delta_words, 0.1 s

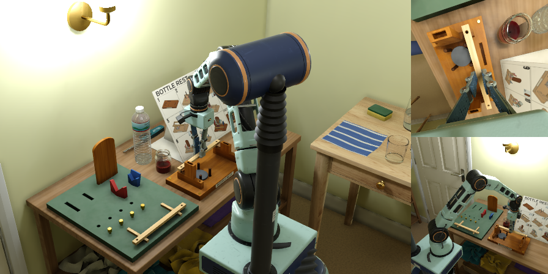R -23 1096 1640, 0 100 0, -79 0 62, 15. Base. Camera 1964, 0 53 85, 100 0 0

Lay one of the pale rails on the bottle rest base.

R left 1 down 7 cw 1 close 15 B500500500
